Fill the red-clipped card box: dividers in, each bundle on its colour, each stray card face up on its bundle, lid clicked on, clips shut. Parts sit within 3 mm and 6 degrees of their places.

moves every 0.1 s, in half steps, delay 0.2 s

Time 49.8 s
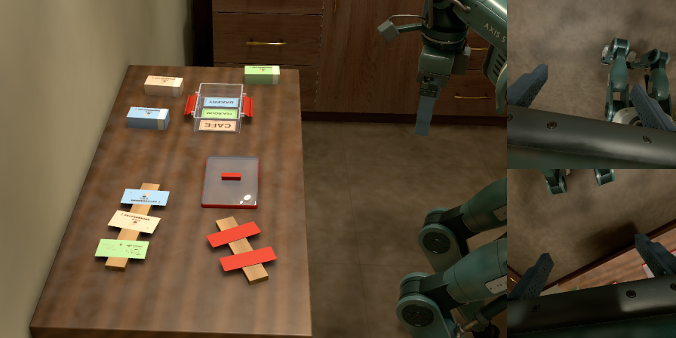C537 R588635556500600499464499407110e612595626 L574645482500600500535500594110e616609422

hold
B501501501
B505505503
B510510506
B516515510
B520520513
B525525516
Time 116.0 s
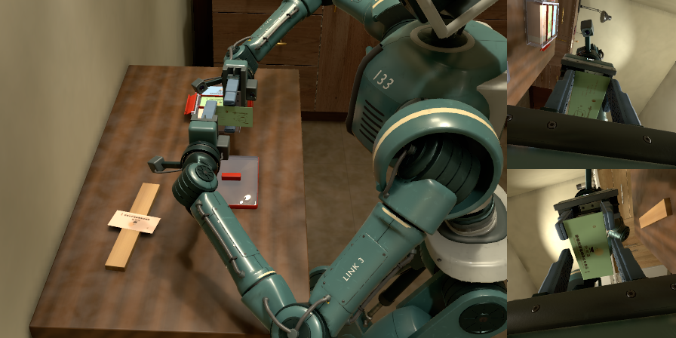C537 R490671520492501400500600501053e545644624 L482672522508500600500400500045e523697412

hold
R500500500500500500497
hold
hold
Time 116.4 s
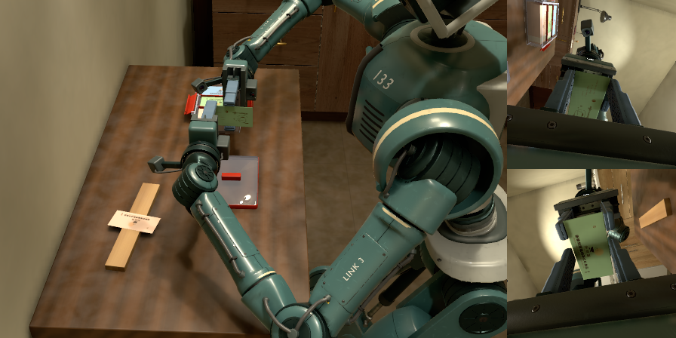C537 R490671520492501400500600501047e545644624 L482672522508500600500400500045e523697412

L500500500500500500514
hold
hold
hold
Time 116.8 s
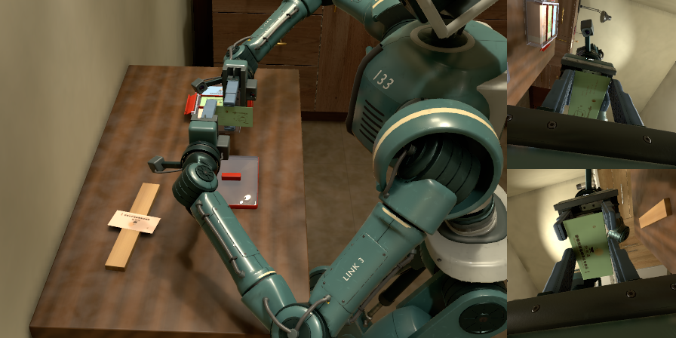C537 R490671520492501400500600501045e545644624 L482672522508500600500400500053e523697412

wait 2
R501500522 L501502482500500500540
R500502546503500501500 L501502462500500500540
R497512573520500500500 L505504437500500500540
R494522590539500498500 L511506416500500500539
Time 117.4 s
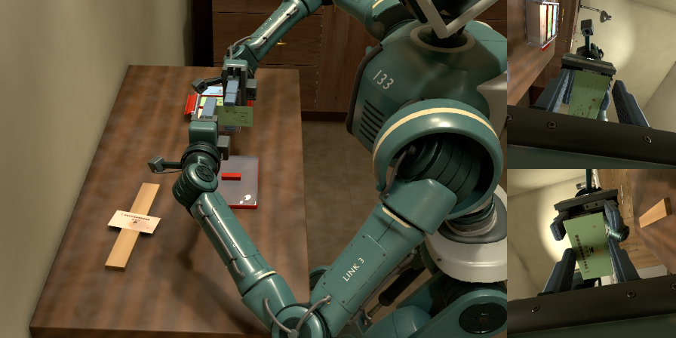C537 R490671521492501400500600501045e546644624 L482672520508500600500400500062e523697411

R491530598556498499500 L519510404
R486538598569498498500 L525512404e560486432
R483542597580498498500e513462501 L527514412
R483542595583498496500e498470496 L524512426
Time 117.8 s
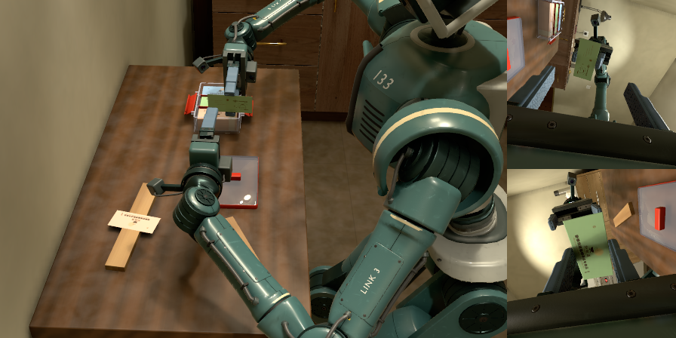C537 R489675539493525403500597525045e556638628 L484673504508500600500400500098e532697400

R482544593585498495500 L518508446
R481544596586498497500 L513506464
R481544596584496498500e463468481 L507504482
R482542598582496497500e459482481
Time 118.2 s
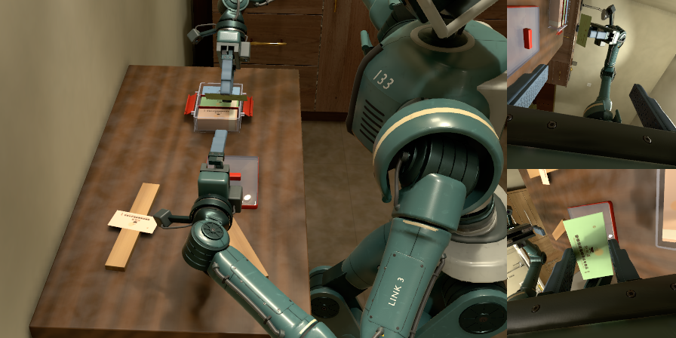C537 R486684560495574433504567574045e557631628 L489675488508499600500400499110e542694389

R483540590568498496500
R484536583556498497500 L498500501498500501500
R489528564539498498500e478500490
R492518543523498498500e488512497
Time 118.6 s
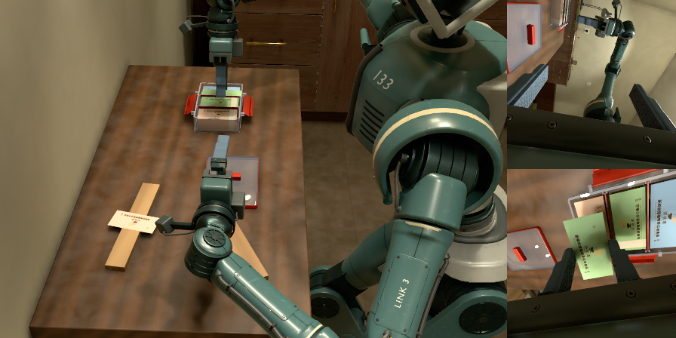C537 R483692579499598482504518598045e550626625 L490675486508499600500400499110e544693387

R496510521
R499504507504500500500
hold
hold
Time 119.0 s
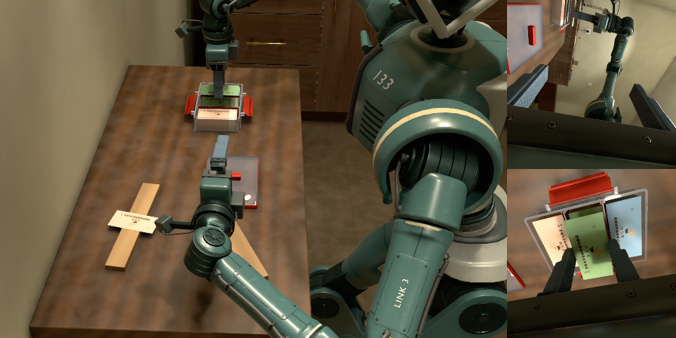C537 R481696589500600501503499600045e547627624 L490676486508500600500400500110e544693387

R499514498497498499500
R498528496
R499532498498500501500
R499524498
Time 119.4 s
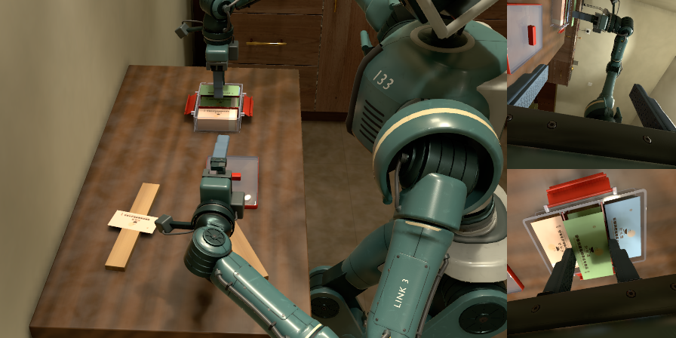C537 R481697589500600502503498600045e547627623 L490676486508500600500400500110e544693387

R500512500
hold
hold
R500500500499500498509
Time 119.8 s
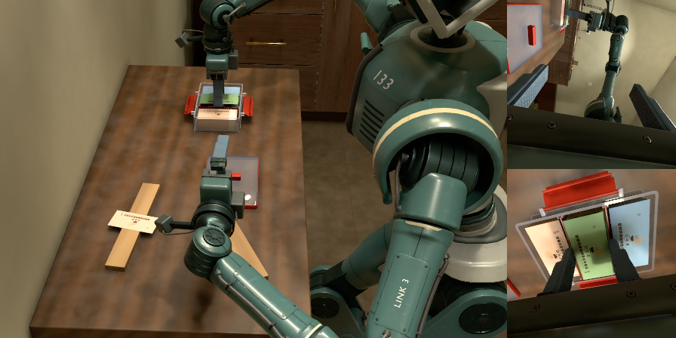C537 R481702589500600501503499600045e546629623 L490676486508500600500400500110e544693387

hold
hold
hold
hold
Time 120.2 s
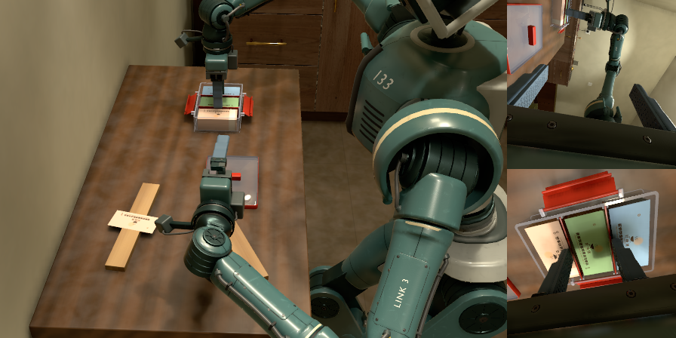C537 R481702589501600500503499600054e546629623 L490676486508500600500400500110e544693387

hold
R500486489
R494472472
R485472437501502502500
R476482406500504500500
R474494385500506500500e422476442
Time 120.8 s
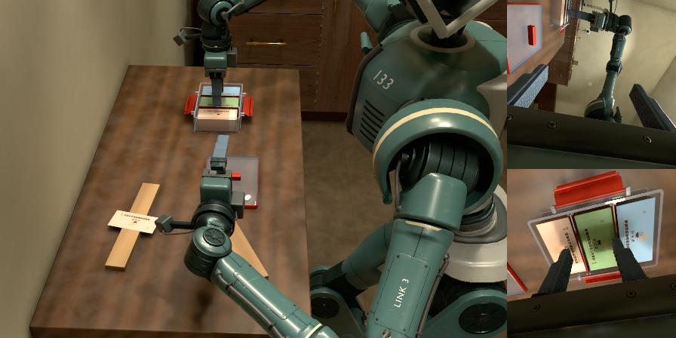C537 R480699585501600500503499600054e545628623 L490676486508500600500400500110e544693387

R472500381500508500500
R473504383500508500500
R470504382500508500500
R469504380498508501500
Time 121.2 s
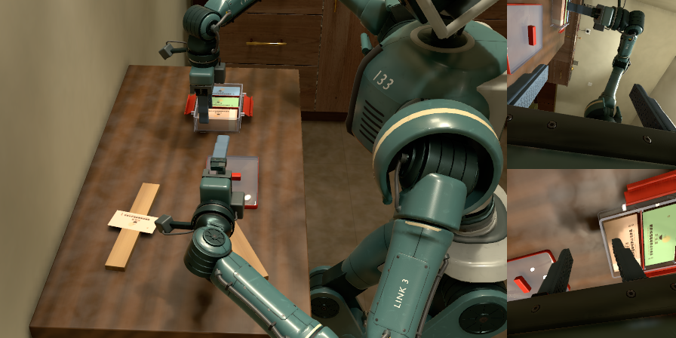C537 R474698561500600501508499600054e530624612 L490676486508500600500400500110e544693387

R471502379498510501500e437494410
R471502384501510502500
R470502382501510502500
R470504382498508501500
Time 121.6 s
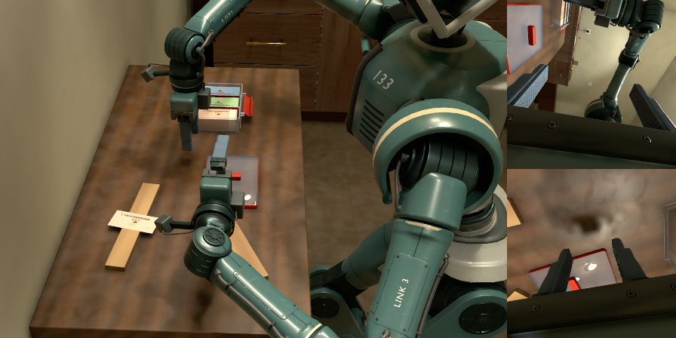C537 R467698536500600500514500599054e515623595 L490675486508500600500400500110e544693387

R470504378498508501500
R469504380501508502500
R470502382501508502500
R472502392
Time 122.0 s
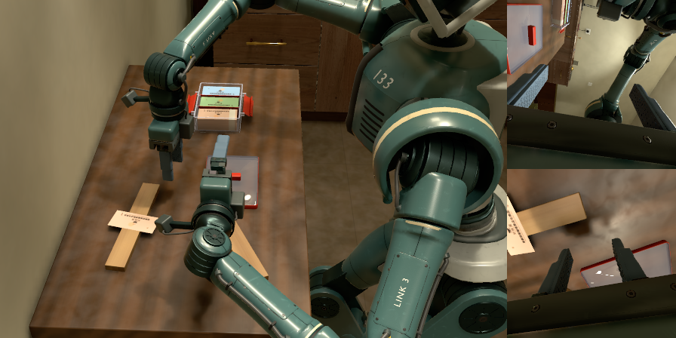C537 R461699510500600500521500598054e504625573 L490676486508500600500400500110e544693387

R475502402498504501500
R481502427
R487500451499502503500
R491500475
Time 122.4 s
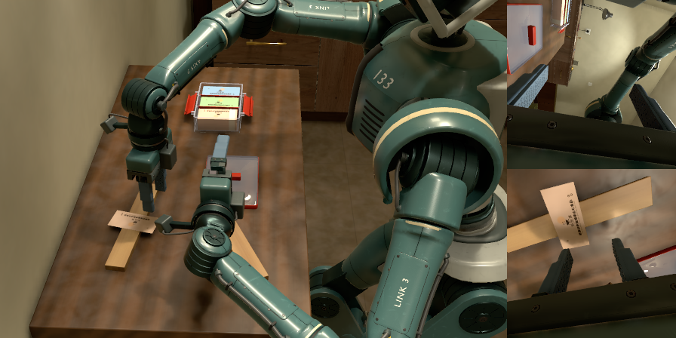C537 R455700489501600500525500597054e501630550 L490676486508500600500400500110e544693387

hold
hold
hold
hold
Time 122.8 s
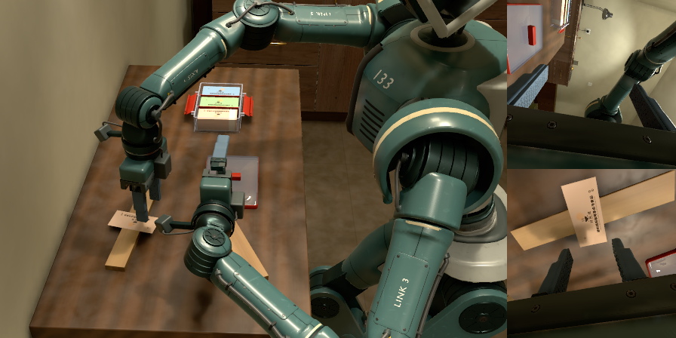C537 R454700484500600500525500597054e502632542 L490676486508500600500400500110e544693387

R500518500
R502534499
R502542499
R500538500
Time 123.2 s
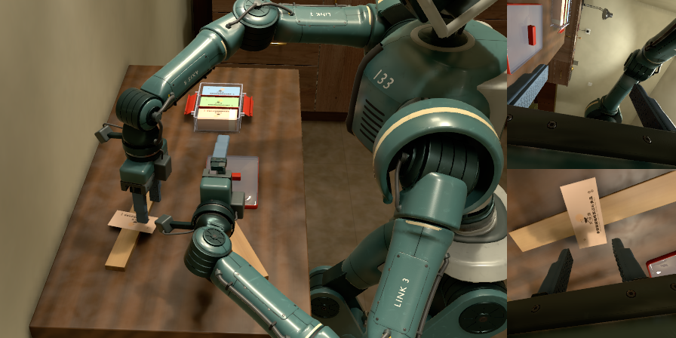C537 R454702484500600500525500597054e502633542 L490676486508500600500400500110e544693387

R500530500
R502522499
R500510500
hold
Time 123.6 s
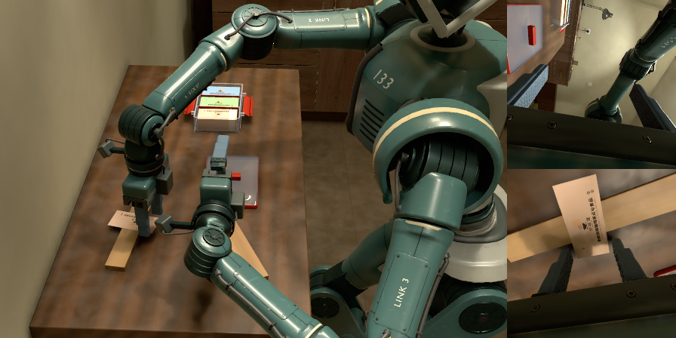C537 R454709484500600500525500597054e501637541 L490676486508500600500400500110e544693387

hold
hold
R502500499502500499497
R502502499502500499496
hold
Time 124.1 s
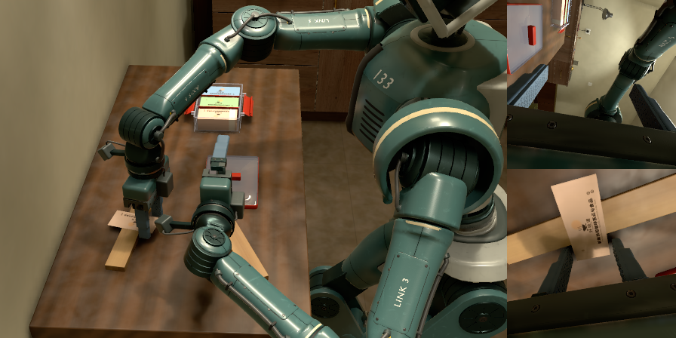C537 R454710484500600500525500597054e501638541 L490676486508500600500400500110e544693387

R500500500500500500497
hold
R500500500500500500497
hold
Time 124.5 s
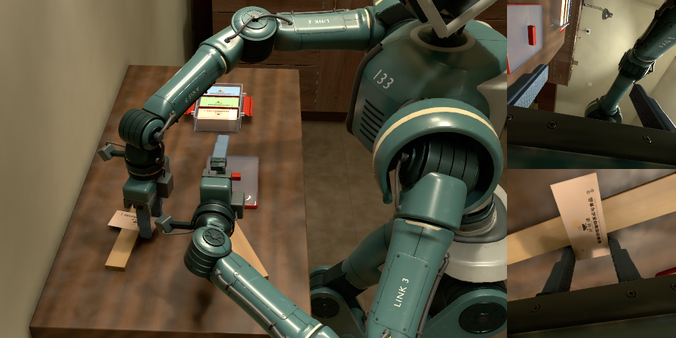C537 R455710484500600500525500597047e501638541 L490676486508500600500400500110e544693387

hold
R504484509
R509470525
R519466557500498500500
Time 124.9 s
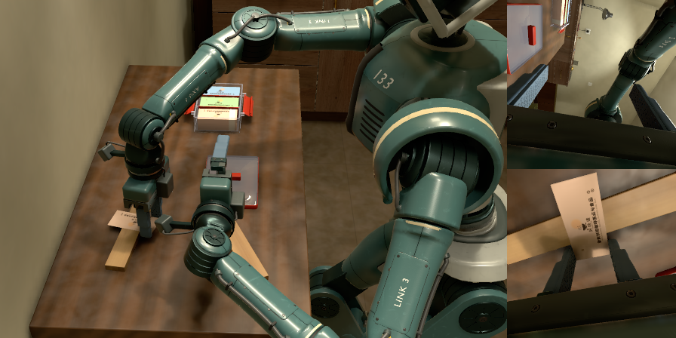C537 R455710484500600501525500597045e501638540 L490676486508500600500400500110e544693387

R531474587499496498500e499454603
R538482606499494498500e508454617
R541486613499494498500
R541490613499492498500
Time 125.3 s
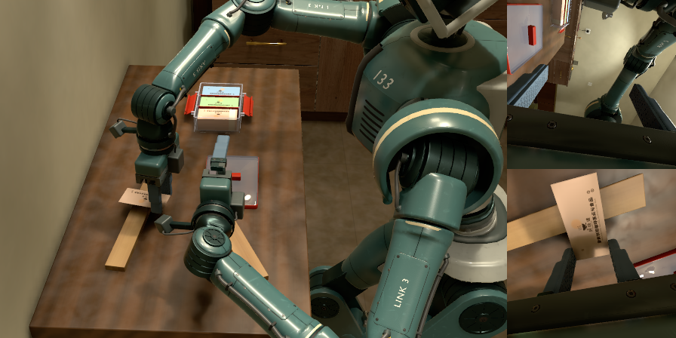C537 R459704497500600500523500597045e501631554 L490676486508500600500400500110e544693387

R541490613502492499500
R541492613502490499500
R540490611499490498500
R541490613499490498500
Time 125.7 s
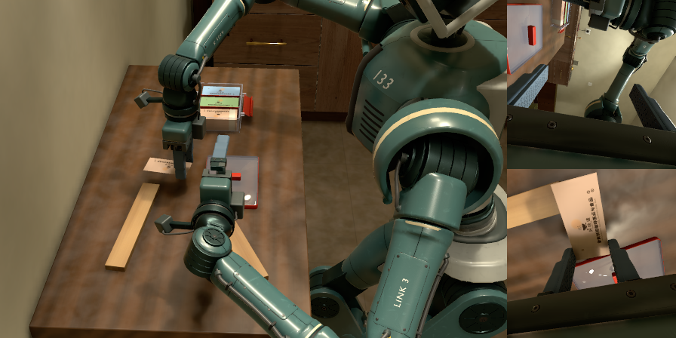C537 R468702521499600501518500598045e506624578 L490676486508500600500400500110e544693387

R541492613502490499500
R537492610502490499500e569492588
R537492610500492500500
R539490609500492500500
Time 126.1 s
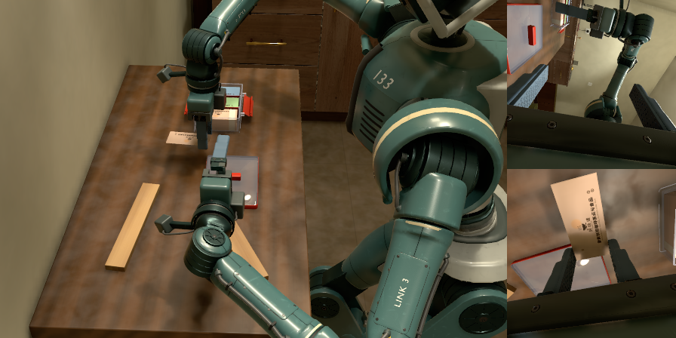C537 R477700544499600501510500599045e518622600 L490676486508500600500400500110e544693387

R539490609501492497500
R534492598502494499500
R529494586500496500500
R522496565500496500500
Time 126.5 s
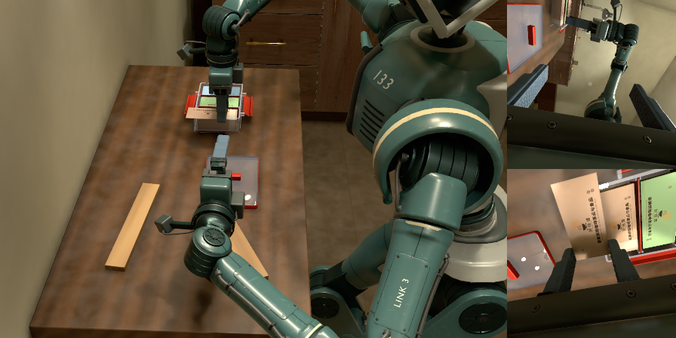C537 R485698567500600501505499600045e536623617 L490676486508500600500400500110e544693387

R515496544
R507498521
hold
R498500501
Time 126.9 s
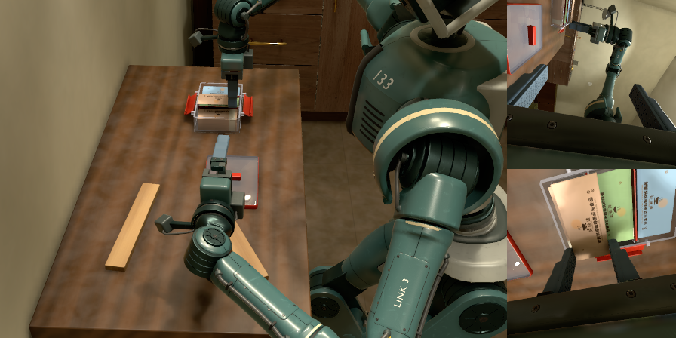C537 R490697580500600501502499600045e549627624 L490676486508500600500400500110e544693387

hold
R499502498
R500506489
R498512481502500499500e483490490
R498516481
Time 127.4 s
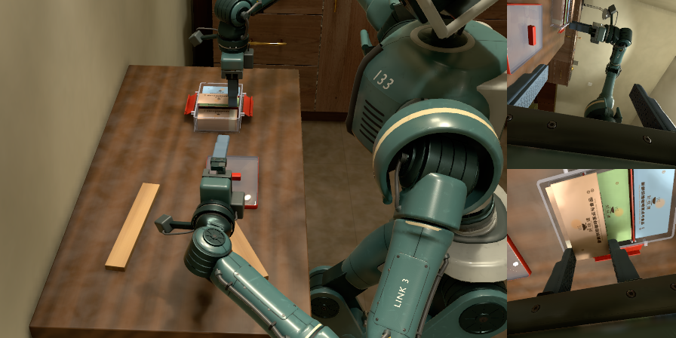C537 R490697580500600501503499600045e549627624 L490676486508500600500400500110e544693387

R500516485
R500516491
R500514496
R500510500
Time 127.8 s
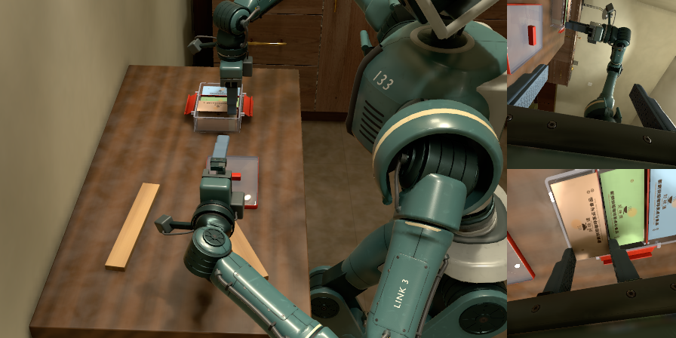C537 R489700576500600502502498600045e546626623 L490676486508500600500400500110e544693387

hold
hold
hold
R500500500500500500509
hold
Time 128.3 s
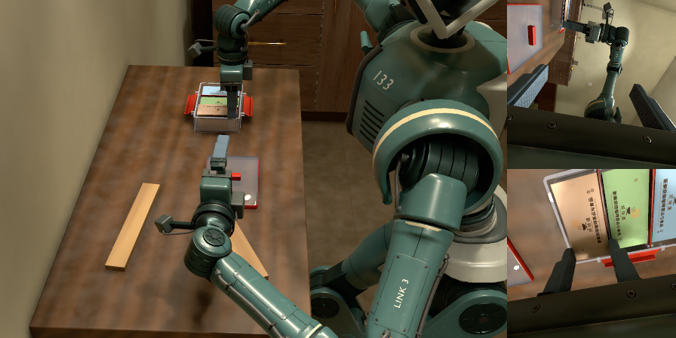C537 R489702576500600502502498600045e545627622 L490676486508500600500400500110e544693387

hold
hold
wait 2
R501484488500500500478
R502472471
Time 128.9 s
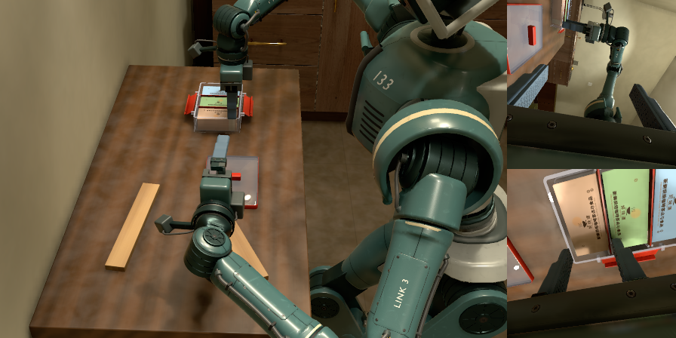C537 R489702576500600502502498600054e545627623 L490676486508500600500400500110e544693387

R503474437
R505488406
R507498386e423474440
R507504381e422474432
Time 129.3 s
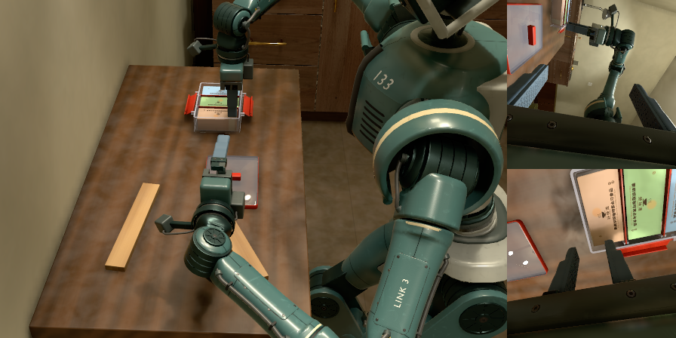C537 R490697567500600502502498600032e542625620 L490676486508500600500400500110e544693387

R506506379e422480423
R505508382497500499500e428490420
R505506393e439492420
R504504404
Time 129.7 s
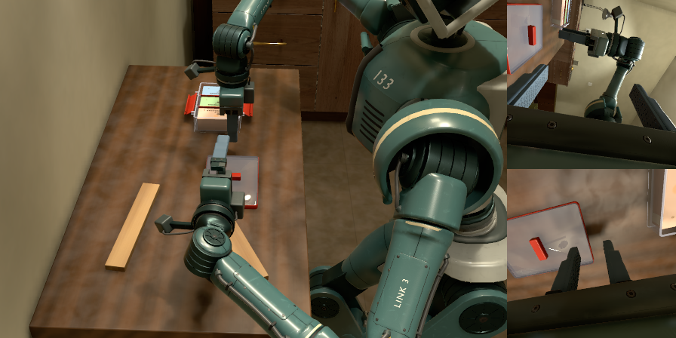C537 R490698541500600501502499600032e525620607 L490676486508500600500400500110e544693387

R504504429
R501504454
R500502476
hold
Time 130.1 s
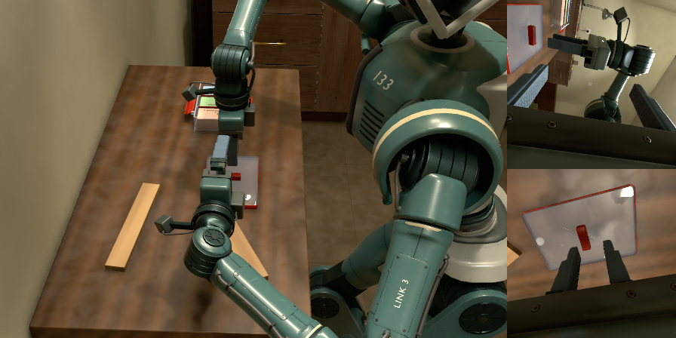C537 R491699523500600500502500600032e514619591 L490676486508500600500400500110e544693387

hold
hold
hold
R498516501
